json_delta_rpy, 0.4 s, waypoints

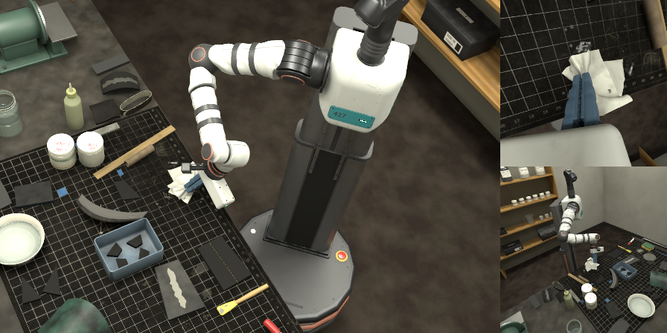R 264 -370 40, 8 -50 -86, -64 -69 34, 2. Camera 1279 -134 1588, -59 -5 -80, -25 96 12

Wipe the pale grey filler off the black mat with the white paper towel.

{"arm": {"position": {"x": 6.5, "y": 6.0, "z": -3.9}, "rotation": {"roll": 1.5, "pitch": -1.7, "yaw": 0.0}, "grip": 0.00}}
